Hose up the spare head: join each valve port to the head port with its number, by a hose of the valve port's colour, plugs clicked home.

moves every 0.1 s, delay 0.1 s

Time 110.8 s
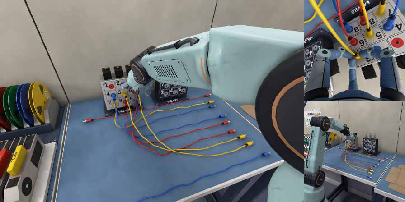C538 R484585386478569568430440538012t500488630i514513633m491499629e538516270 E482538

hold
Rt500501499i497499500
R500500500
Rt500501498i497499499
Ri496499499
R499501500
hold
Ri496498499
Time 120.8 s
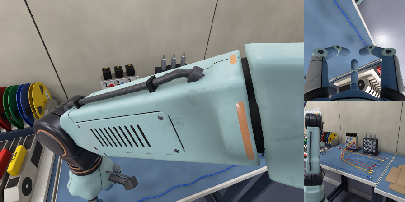C538 R467605291496600498429496430027t500479632i519511633m481510633e544511257 E482538

R519500540501497499500
R519500540501497498500
R519500540501496498500
R519500540501496499500
R519500540501497499500
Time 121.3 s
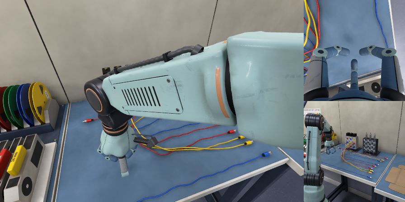C538 R478605313498600498434497425027t500479632i519511633m481510633e542512260 E482538

R520500540501497499500
R518500538501497499500
R516500534502498499500
R512500526501498499500
R509500518
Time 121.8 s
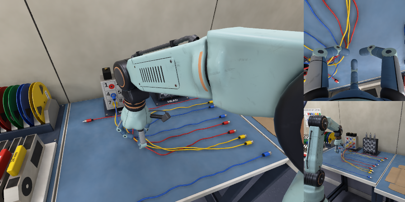C538 R488605333499600499437499422027t500479632i519511633m481510633e538514266 E482538

R505500510
hold
hold
hold
hold
Rt500497502i502501502m498501502
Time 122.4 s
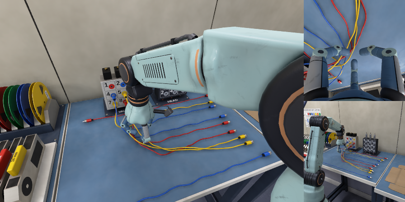C538 R490605337500600499438499421027t500479632i519511633m481510633e537515269 E482538

R500500500t500485511i513507511m487508511
Rt500468515i532518516m468519516
Rt500454513i545526512m455526512
Rt500455505i540523504m460523504
Rt500469499i525515498
Rm489506497
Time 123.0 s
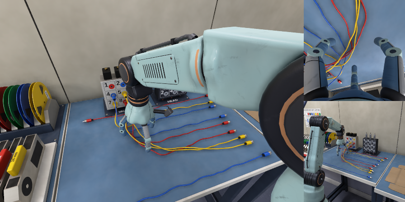C538 R490605337500600500438499421133t500427649i565537649m435537649e537515269 E482538

hold
hold
R498496500501504500500t500512500i490494500m510495500
R496491499501509500500t500513500m511494500
R495490498500512500500i491495499m510494499
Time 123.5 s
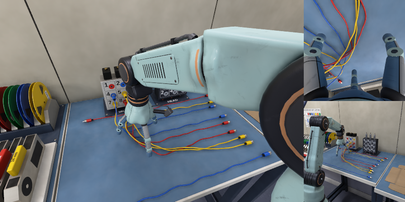C538 R490604337500600500436500423142t500421647i569540647m431540647e537515268 E482538

R494491499500514500500t500507499i492496499m509495499
R495493500500516499500t500505500i491495500m510494500
R495493500500517500500t500505500i490494500m511494500
R494494500500518500500t500506500i490494500m511494500
R494495500500519500500t500507500i491494500m511494500
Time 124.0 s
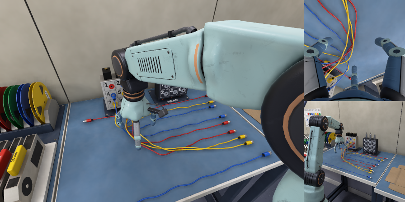C538 R487599337500600500417500444108t500435647i553531647m448530647e537515268 E482538

R494496501500520500500t500508500i490494500m511494500
R495496502500521500500t500508500i490494500m511494500
R495497502500521500500t500508500i490494500m510494500
R494498502500521500500t500509500i490494500m510494500
R493500502500521500500t500509500i489494500m510494500
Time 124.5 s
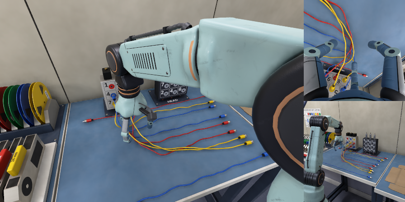C538 R484597337500600500402500479078t500447647i539522647m464521646e536516269 E482538

R493501503500521500500t500511500i489494500m510494500
R494501504500521500500t500512500i489494500m510494500
R494501504500521500500t500512500i489493500m509494500
R493503504500520500500t500512500i495497500m504497500
R493504504500519500500t500513500i495497500m504498500
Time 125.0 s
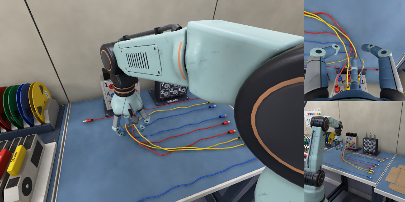C538 R480597339500600500402500520044t500463647i524514647m478513647e533517272 E482538

R494504504500518500500i498499499m501500500
R494505505500517500500t500508497i486492494m514492495
R493506506500516500500t500504500i498499500m501499500
R492507506500515500500t500511496i487493494m512493494
R492508505500513500500t500501501i505503502m495503502
